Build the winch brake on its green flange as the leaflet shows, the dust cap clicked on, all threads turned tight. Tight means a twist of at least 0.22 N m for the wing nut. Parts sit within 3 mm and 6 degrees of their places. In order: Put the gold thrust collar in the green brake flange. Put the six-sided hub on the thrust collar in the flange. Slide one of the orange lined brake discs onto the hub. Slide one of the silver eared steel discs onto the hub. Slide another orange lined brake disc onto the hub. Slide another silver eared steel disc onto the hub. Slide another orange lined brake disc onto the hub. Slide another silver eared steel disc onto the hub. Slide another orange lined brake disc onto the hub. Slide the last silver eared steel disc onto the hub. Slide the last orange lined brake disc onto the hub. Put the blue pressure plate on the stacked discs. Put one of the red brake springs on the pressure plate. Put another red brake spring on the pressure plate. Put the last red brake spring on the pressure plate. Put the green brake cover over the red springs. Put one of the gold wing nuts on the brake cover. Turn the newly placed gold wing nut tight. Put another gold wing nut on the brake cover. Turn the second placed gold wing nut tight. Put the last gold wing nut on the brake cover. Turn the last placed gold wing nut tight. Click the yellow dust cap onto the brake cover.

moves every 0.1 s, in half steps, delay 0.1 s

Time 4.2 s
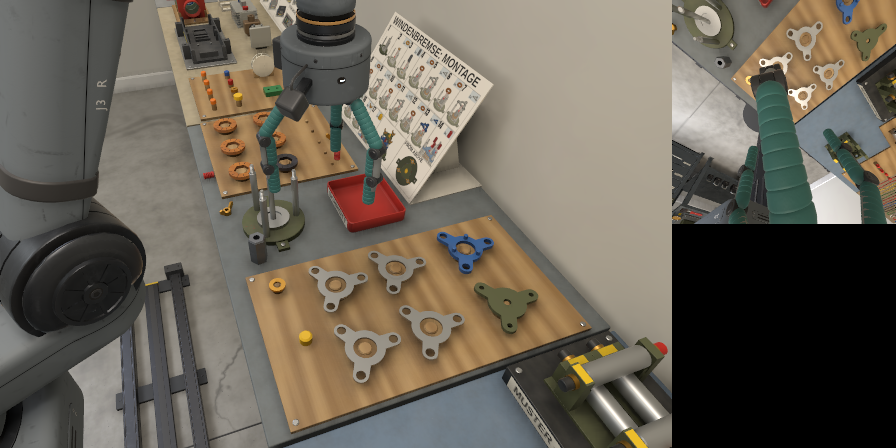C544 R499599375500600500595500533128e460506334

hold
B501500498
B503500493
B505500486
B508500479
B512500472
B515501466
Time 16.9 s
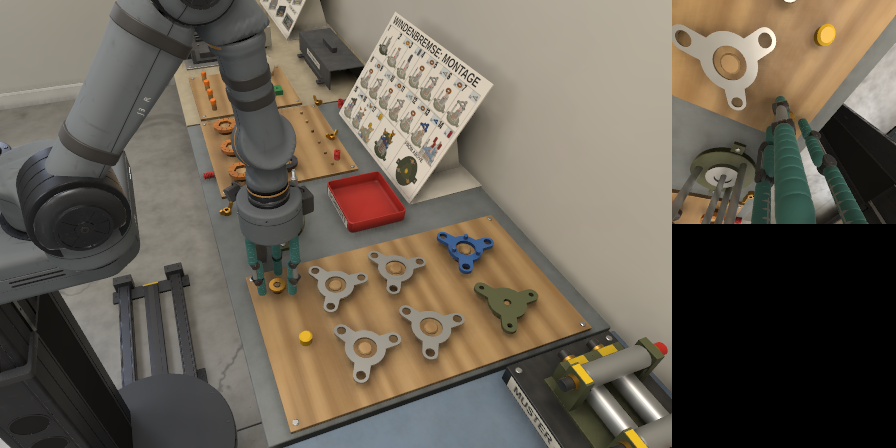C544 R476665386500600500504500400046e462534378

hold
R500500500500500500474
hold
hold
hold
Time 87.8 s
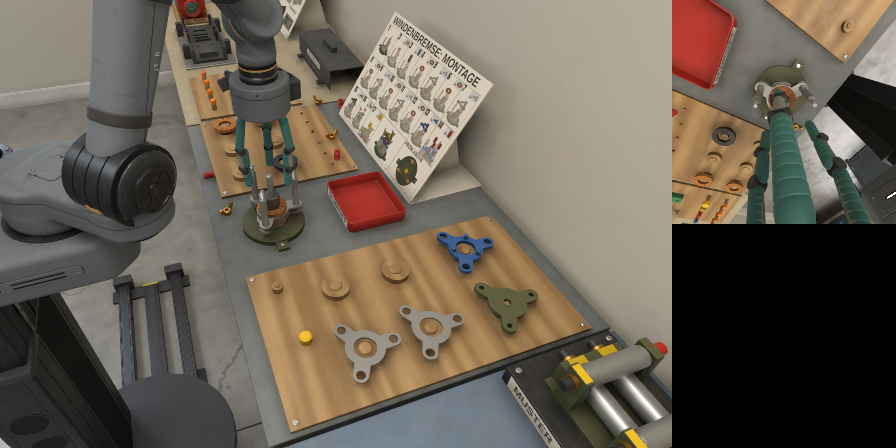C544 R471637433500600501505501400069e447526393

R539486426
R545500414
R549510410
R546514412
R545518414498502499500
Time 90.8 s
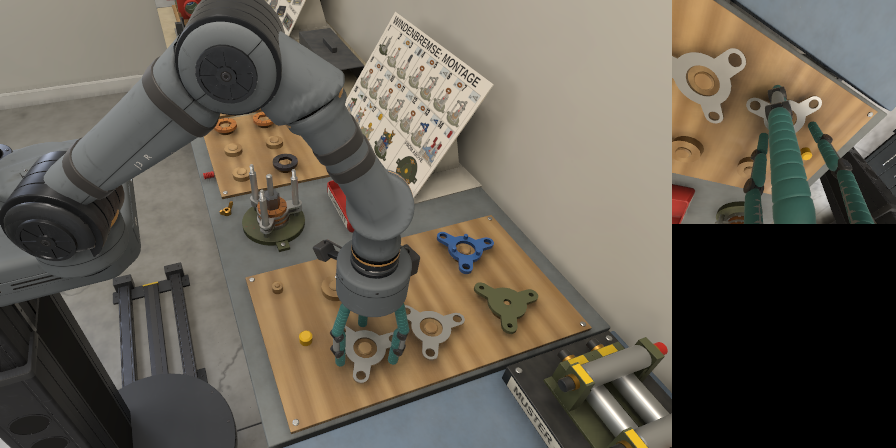C544 R514665352500600500503500400080e476545352

hold
hold
R500498500500500500474
hold
hold
hold
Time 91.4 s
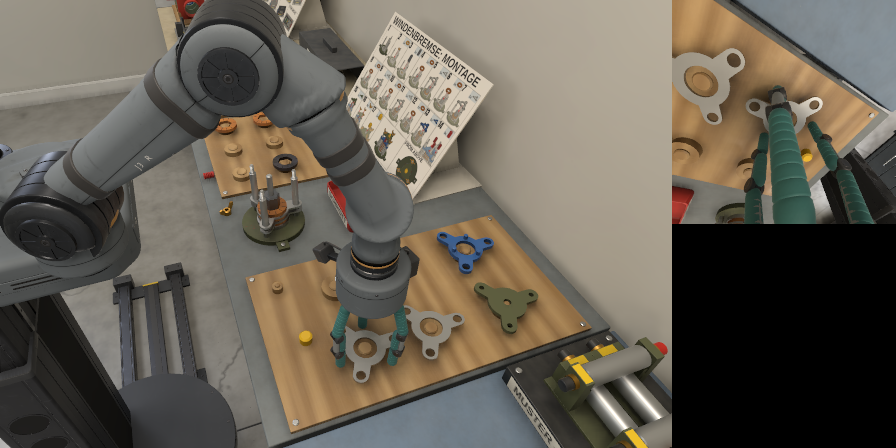C544 R514666352500600500503500400076e477545352

hold
hold
hold
hold
hold
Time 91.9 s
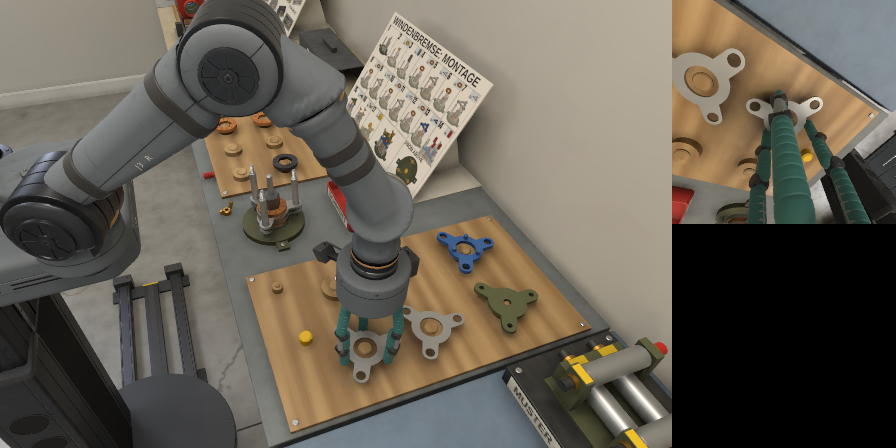C544 R514666352500600500503500400063e477545352

hold
R500484500
R499466504
R487454523
R476452545
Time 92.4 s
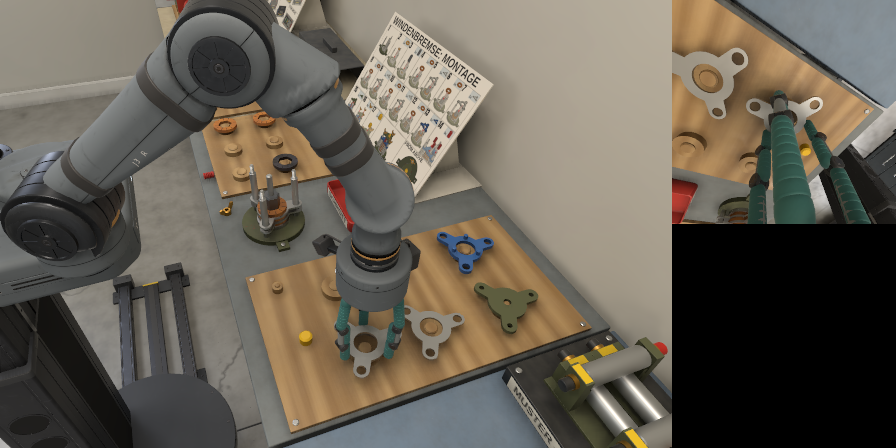C544 R513661352500600500503500400063e475543353

R465452565
R457452577
R453452584
R455454586
R455456586
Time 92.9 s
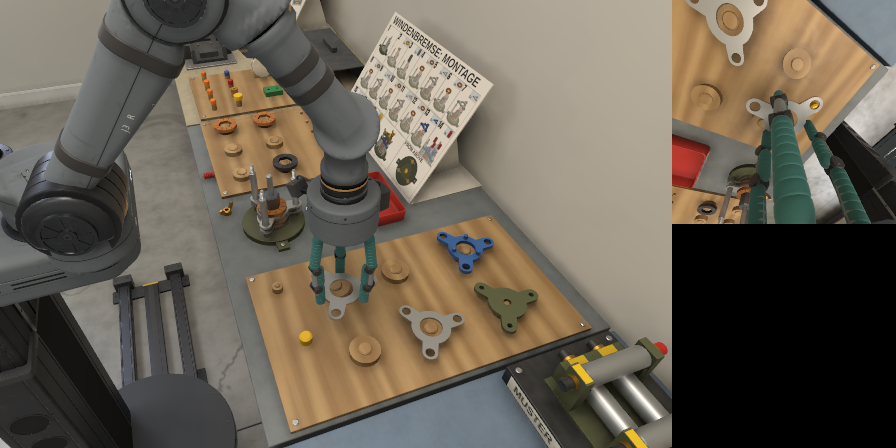C544 R503648372501600499503499400063e464532362

R453458586
R455460586
R455462586
R454464588
R453466590
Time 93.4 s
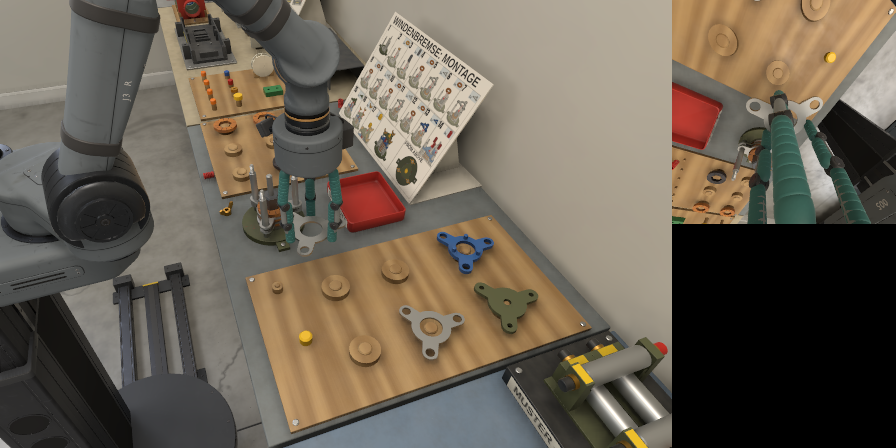C544 R491637395501600499503499400063e452525372

R451470590
R451474590
R451480590e488502532
R453486590
R456500581
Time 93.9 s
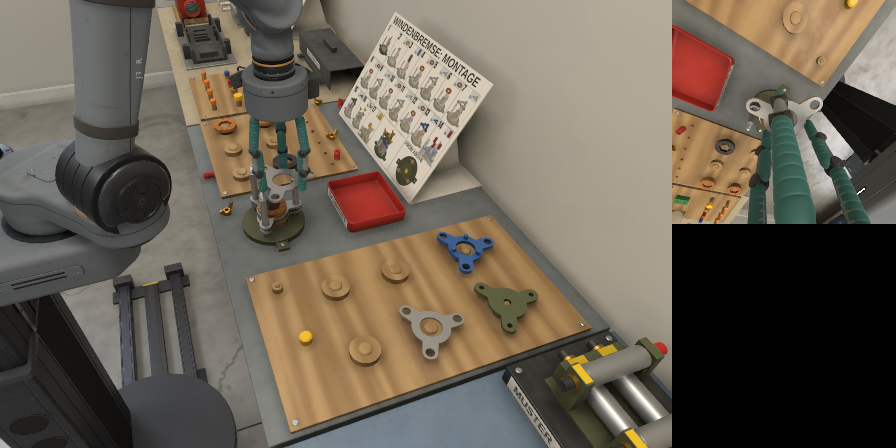C544 R477630420500600499503499400063e446523381

R463516572
R477528547
R489532522
R497526503
R500516500
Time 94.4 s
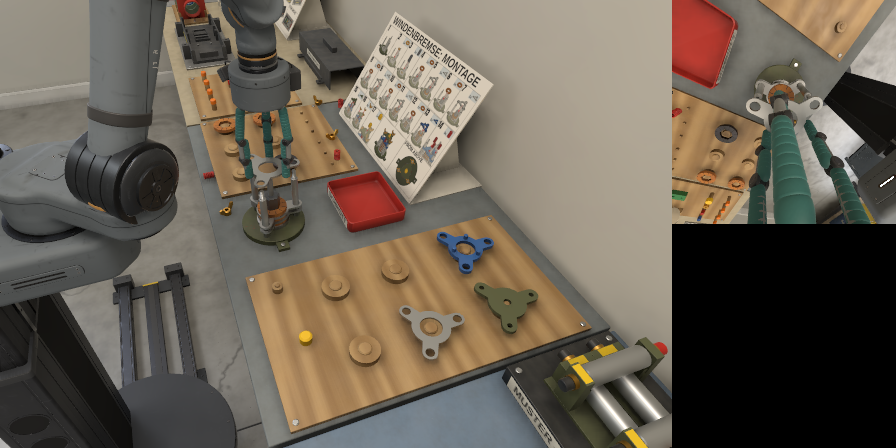C544 R470635433500600499503499400063e447525392

R500508500
hold
hold
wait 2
R502502501
R501506498
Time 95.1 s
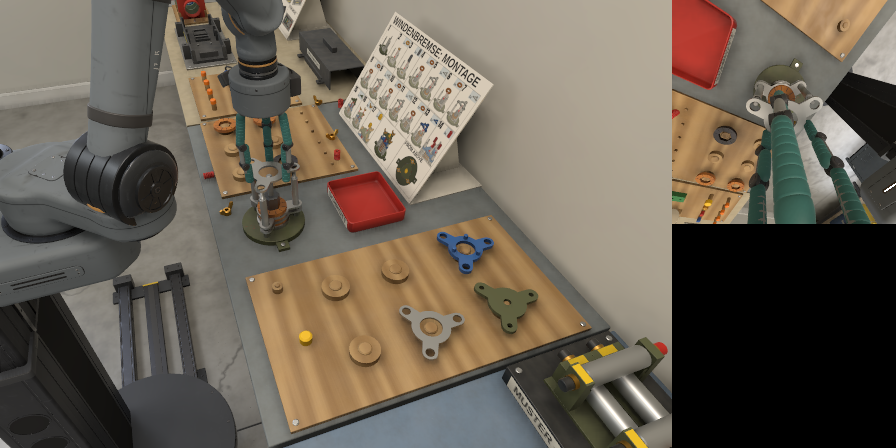C544 R470637433500600500503500400063e447526393

R501508498
R500508500
R500510500
R500510500
R500510500
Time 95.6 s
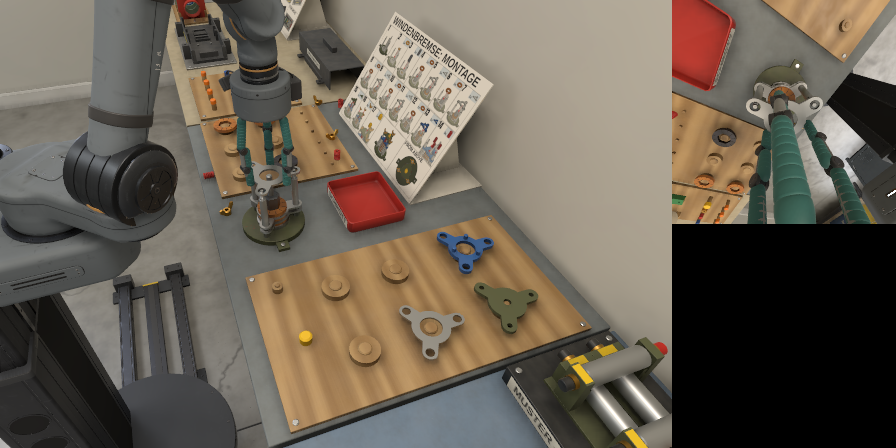C544 R471639433500600500503500400063e448526394

R500508500
R500508500
R500510500
R500510500
R500510500
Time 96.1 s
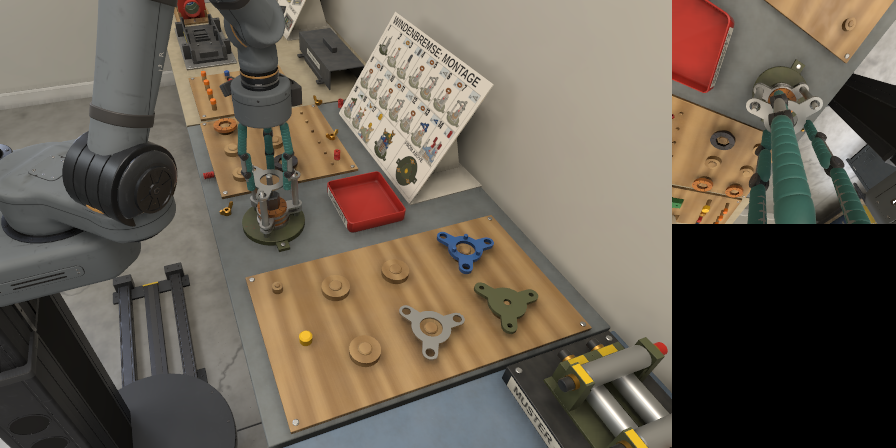C544 R471642433500600500503500400063e449527396

R500510500
hold
R500502500
hold
hold
hold
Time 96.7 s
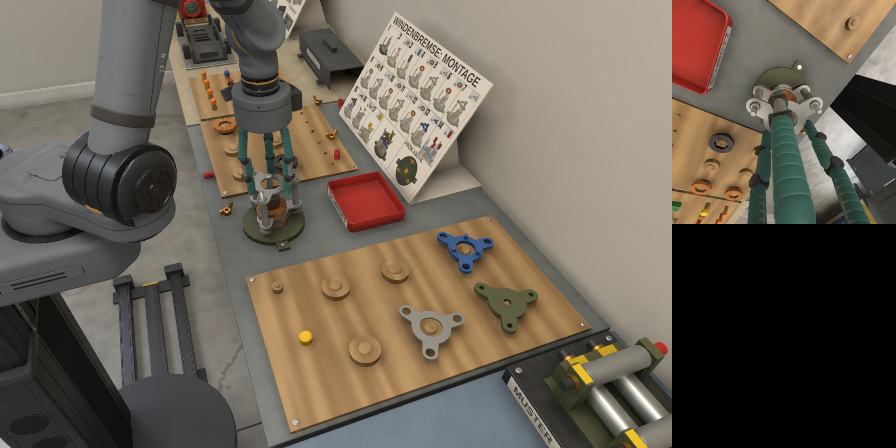C544 R471644433500600500503500400063e450528397

R500510500
R500524500
R500536500
R500544500
R500542500
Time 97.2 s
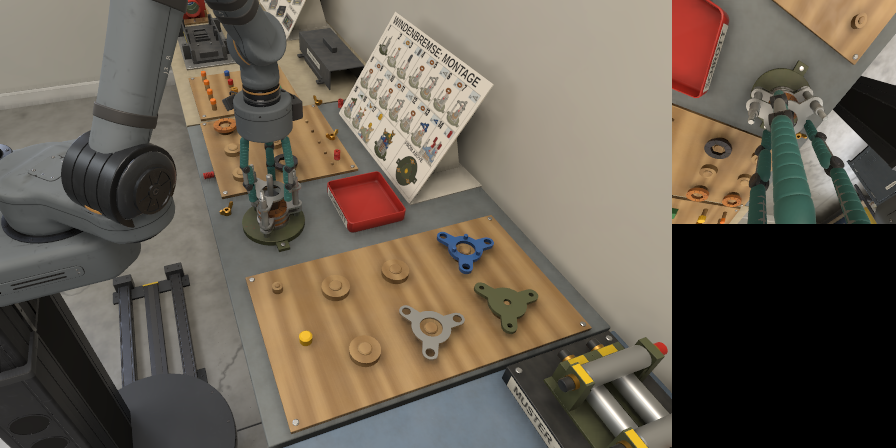C544 R471650433500600500503500400063e451530400

R500532500
R500520500
R500512500500500500510
hold
hold
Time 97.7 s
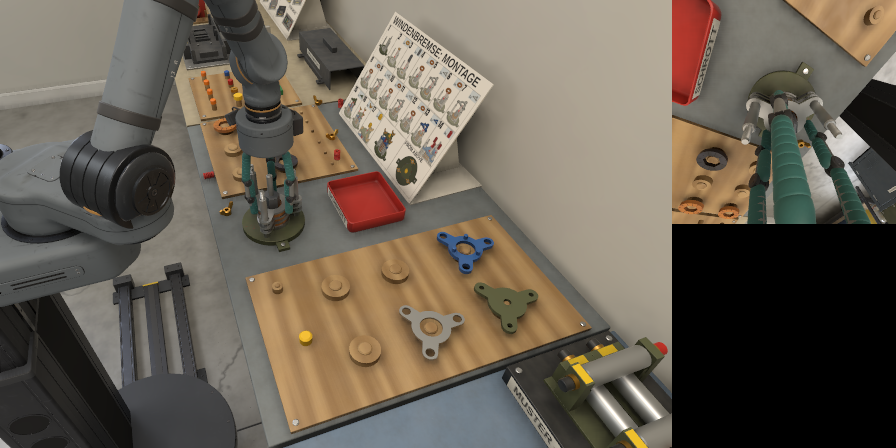C544 R471657433500600500503500400066e454534404

hold
R498496499
R498482499
R500462500
R501440498
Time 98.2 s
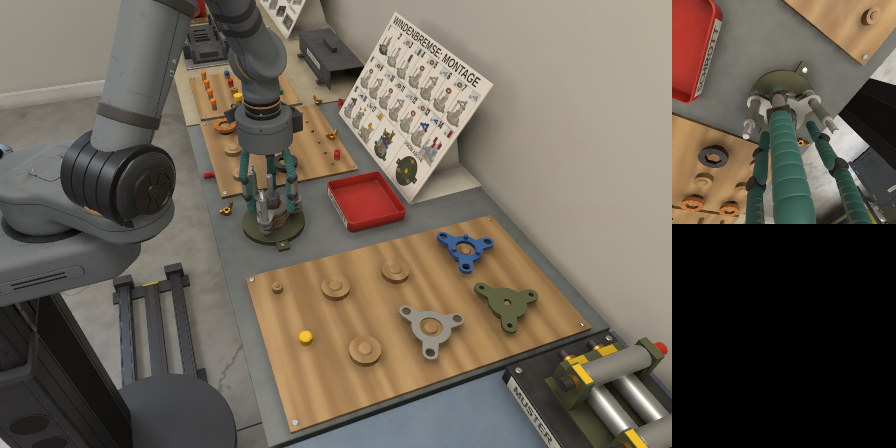C544 R470654433500600500503500400073e453533403

R500428500
R500424500
R498430506500500500503
R487450529
R476472557
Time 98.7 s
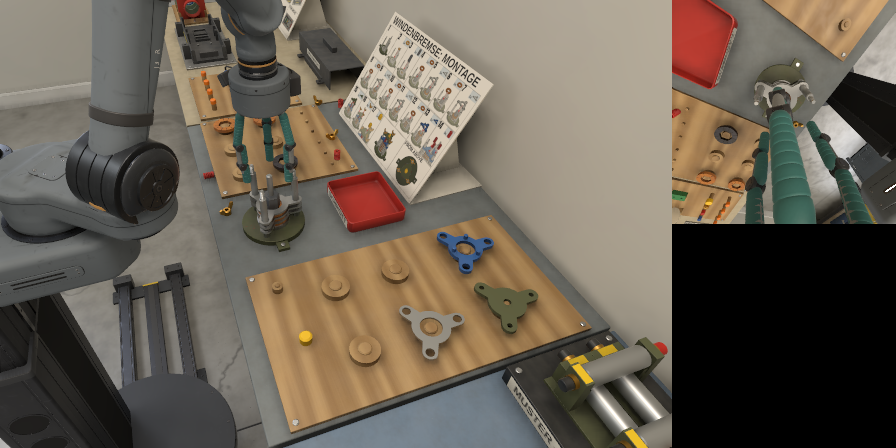C544 R470636434500600501503501400077e447525393

R466494584
R460510595
R458520596
R461522593
R461524593e493532577
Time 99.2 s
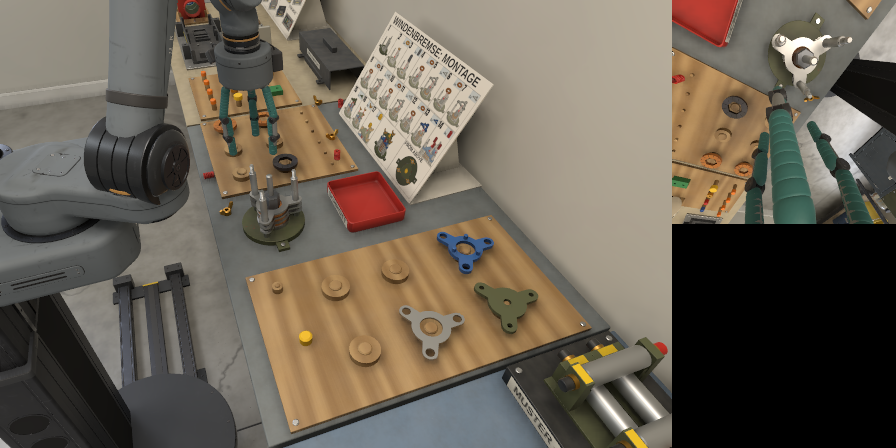C544 R460636457500600499503499400077e446528408

R460526595e490536574
R459526592
R461526593
R460528595502502501500
R461528593
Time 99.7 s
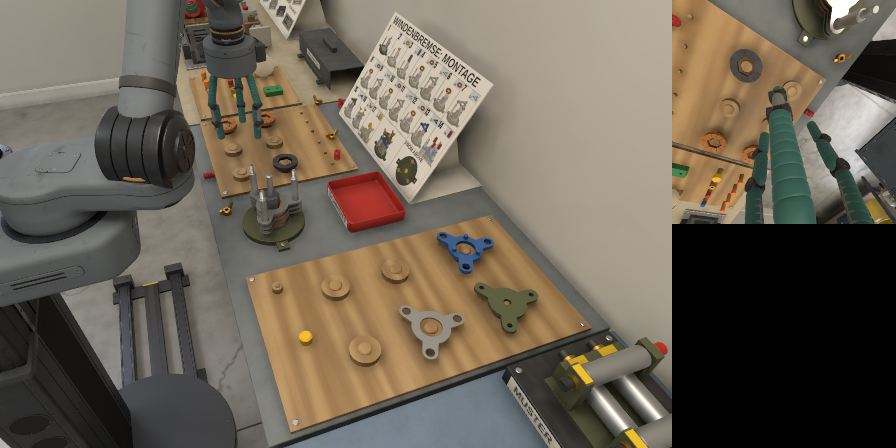C544 R449643482500600499503499400077e443537430

R461528593
R461526593503500499500
R460526595
R463526593
R466524582
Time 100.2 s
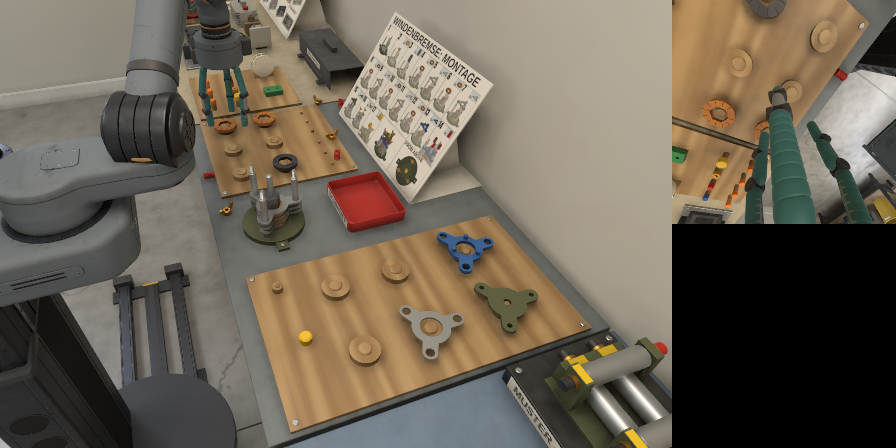C544 R438651507500600499502499400076e437549453

R472520569
R480512550
R487508534
R495504517
hold
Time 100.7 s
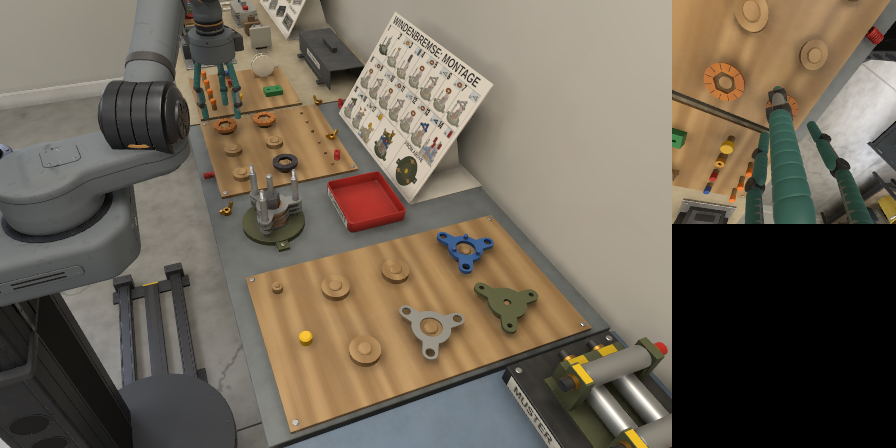C544 R432655521500600499502499400077e431558467

hold
R500498500
R500502500
R500516500
R500532500
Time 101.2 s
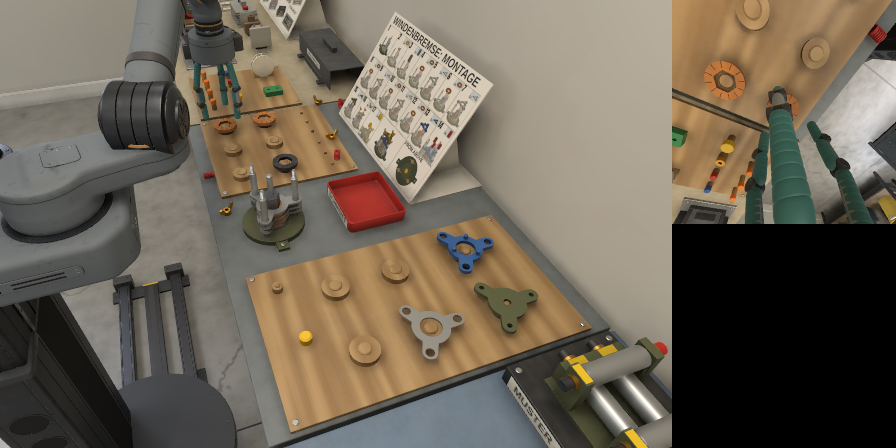C544 R432655522500600500502500400076e431558467

R500540500
R500540500
R500528500
R500516500
R499506502
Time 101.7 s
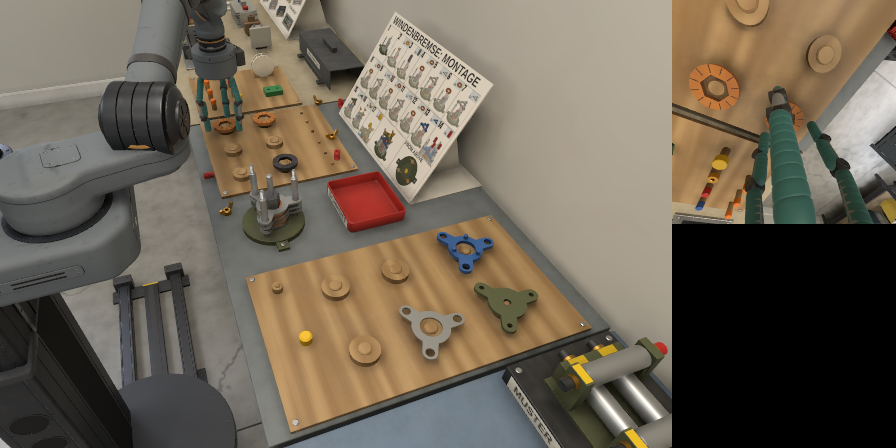C544 R432664521500600500502500400077e431563469

hold
R500500500
R500500500500500500473
hold
hold
hold
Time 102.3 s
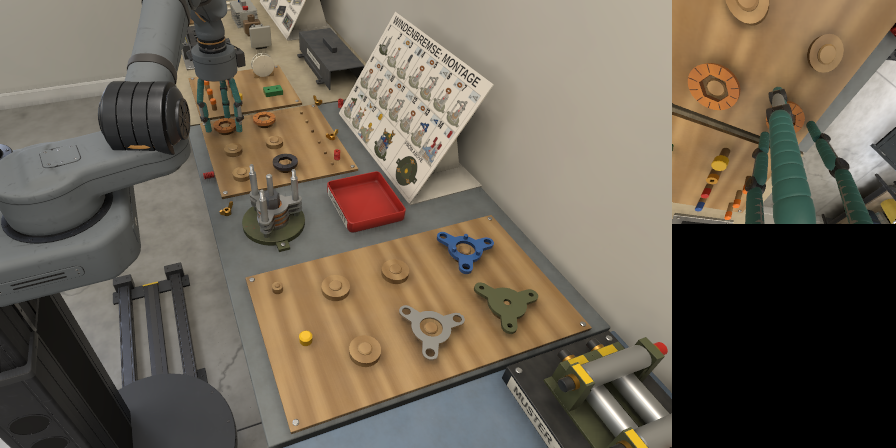C544 R432665522500600500502500400072e431563469

hold
hold
hold
hold
hold
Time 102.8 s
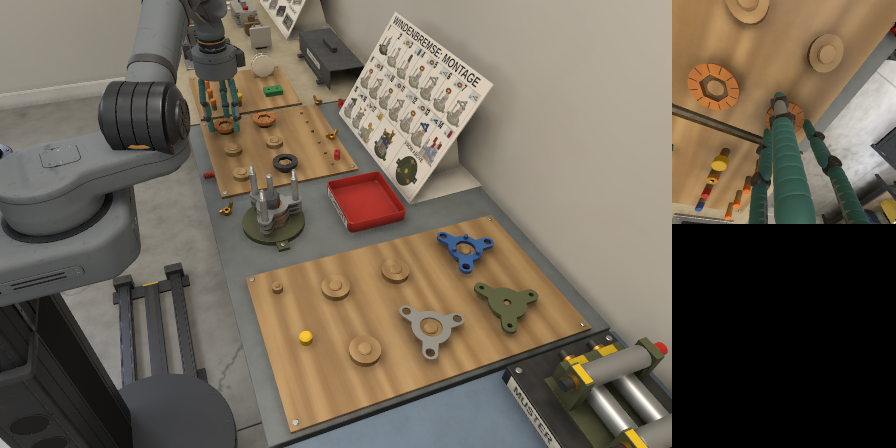C544 R432665522500600500502500400058e431563469

hold
R500482500
R502464494
R510454476
R521452452
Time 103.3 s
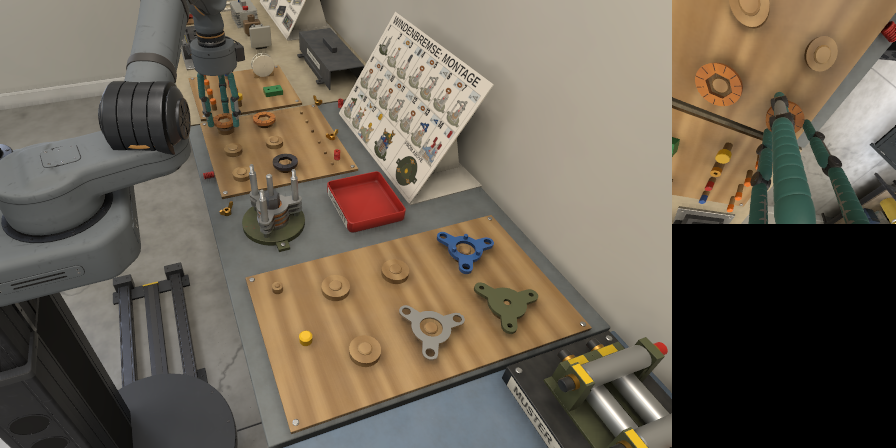C544 R432660521500600500502500400058e431561468

R532448430
R536446417
R537448413
R536450411497498501500
R538452409
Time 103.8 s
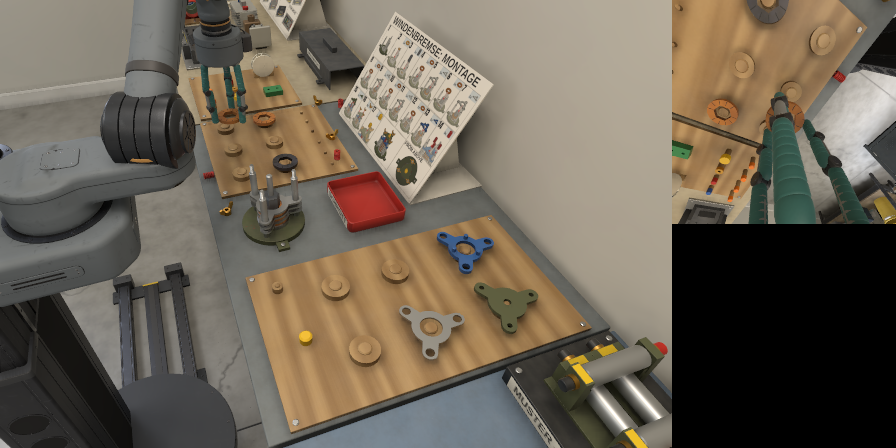C544 R441646501500600501502501400058e437546450

R539454407e522460415
R539456407
R540458405
R540460405
R539464407
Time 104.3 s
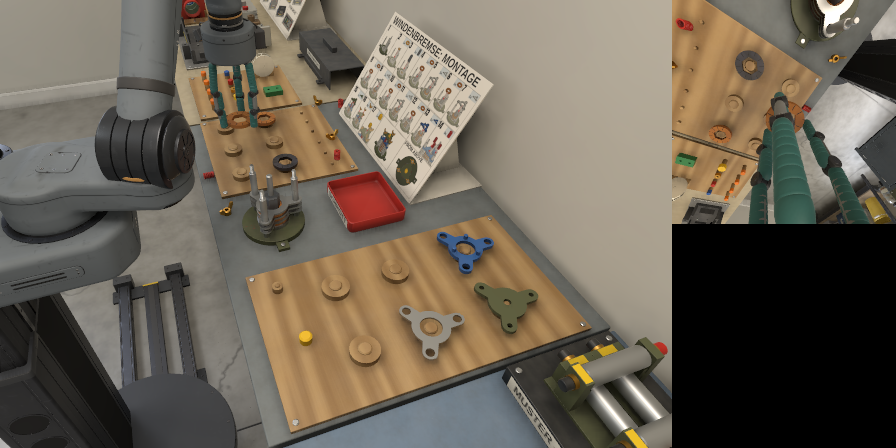C544 R452634476500600501503501400058e442533426

R542468406
R540470404498498499500
R541476402
R541484402
R542502404
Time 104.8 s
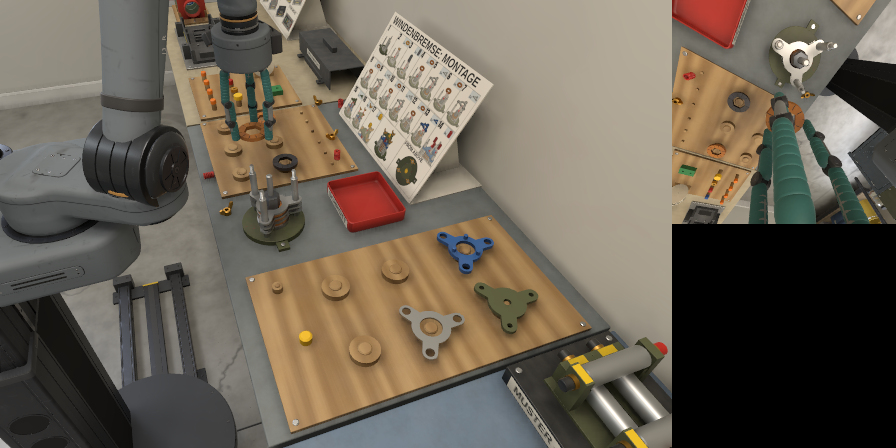C544 R463626450500600501504501400058e444525402

R540522412
R528540437
R518552464
R506556487498498499500
R501556498
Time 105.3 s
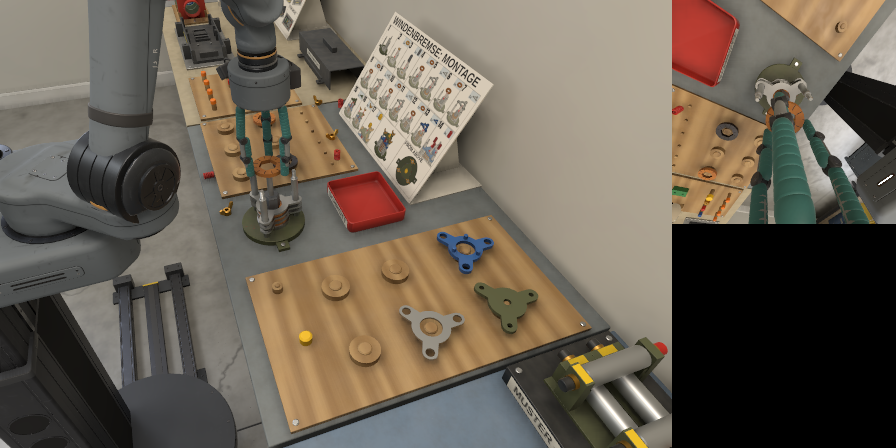C544 R471635433500600500504500400058e447524392

R500554500
R501550498
R500534500
R500520500
R500508500
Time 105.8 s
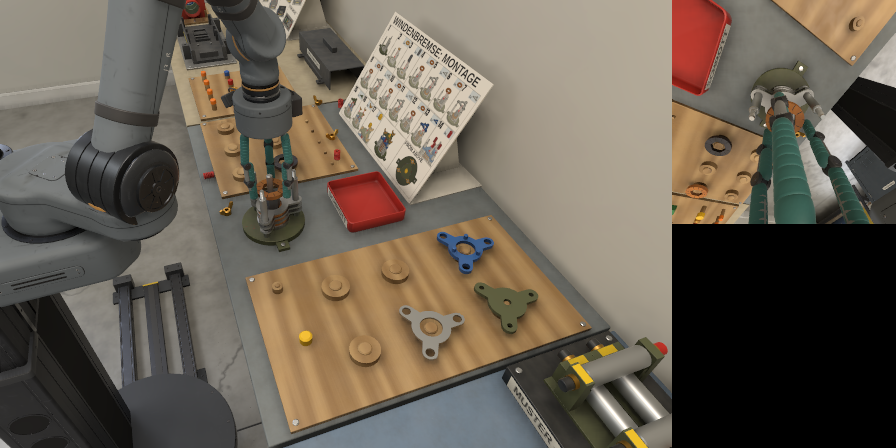C544 R471648433500600500505500400058e451529399

hold
hold
hold
R499502502500502500500
R499504502
R499506502
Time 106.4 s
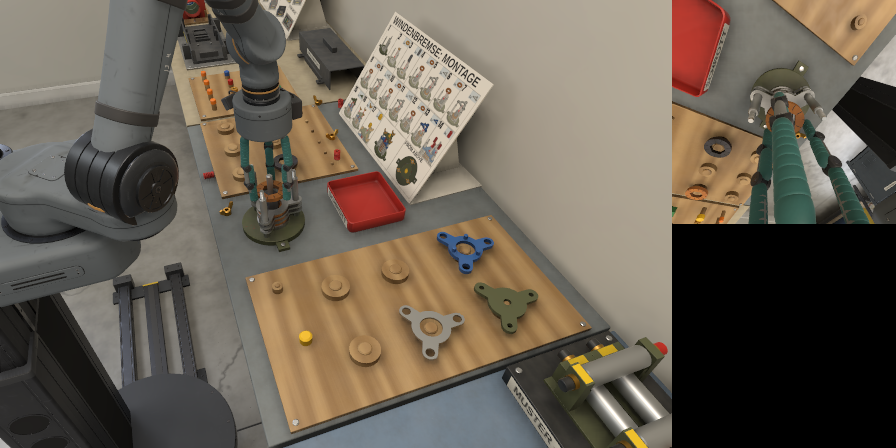C544 R471649433500600500504500400058e451529400

R500508500
R500510500
R498508499
R500504500
R500502500
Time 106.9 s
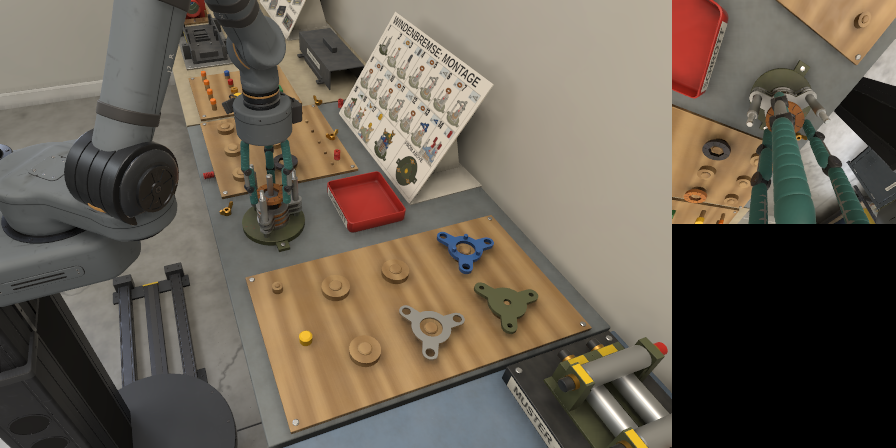C544 R470651433500600500504500400058e452530401

hold
hold
R500512500
R500522500
R500520500
R500512500500500500511
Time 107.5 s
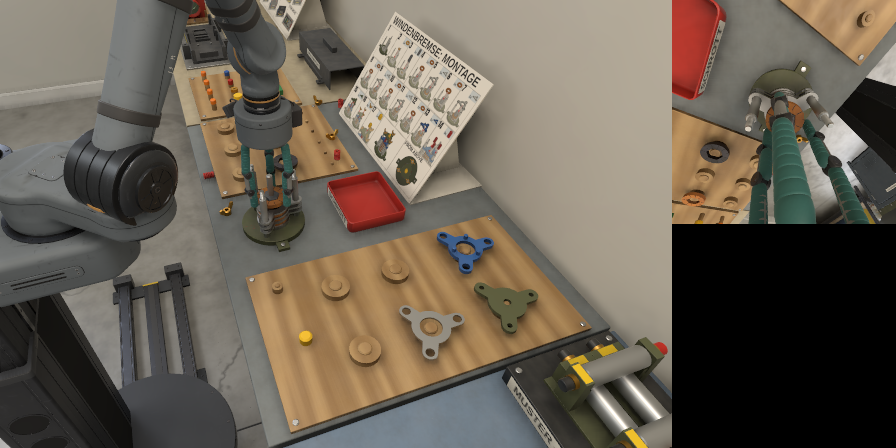C544 R470653433500600500504500400058e453532403

R501506498
hold
R500500500
R500496500
R500482500
